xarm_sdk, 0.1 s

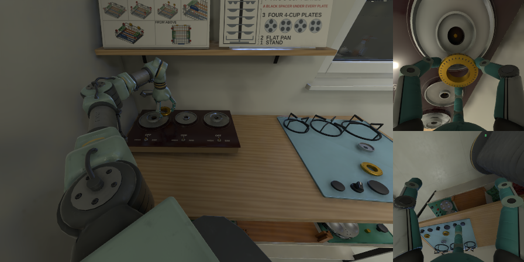R 346 -318 303, 0 0 -100, 0 100 0, 142, tips 0 -82 147, 71 41 147, -71 41 147. L 376 719 124, 3 13 -99, -12 98 13, 71, tips 0 43 146, 38 -22 146, -38 -22 147. Base. Head 50 40. Camera 79 67 559, 48 59 -65, 77 -64 0
right.set_servo_cartesian([345.9, -318.4, 303.3, -179.9, -0.2, 180.0])
right.set_gripper_position(850)
right.move_thumb(0.0, -81.8, 146.7)
right.move_index(70.8, 40.8, 146.7)
right.move_middle(-70.7, 40.8, 146.7)
left.set_servo_cartesian([376.5, 718.6, 123.6, 172.7, 2.6, -173.2])
left.set_gripper_position(426)
left.move_thumb(0.0, 42.8, 146.5)
left.move_index(37.9, -22.3, 146.3)
left.move_middle(-38.1, -22.2, 146.5)
base.move(0.0, 0.0, 0.0)
head.move(50.5, 40.1)

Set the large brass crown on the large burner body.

right.set_servo_cartesian([345.6, -318.5, 303.4, -180.0, -0.2, 180.0])
right.move_index(70.7, 40.8, 146.8)
left.set_servo_cartesian([351.3, 729.9, 123.6, 174.0, 1.3, -173.1])
left.set_gripper_position(338)
left.move_thumb(0.0, 27.1, 142.8)
left.move_index(16.4, -10.7, 140.3)
left.move_middle(-15.9, -10.3, 140.5)
base.move(0.1, -0.1, 0.0)
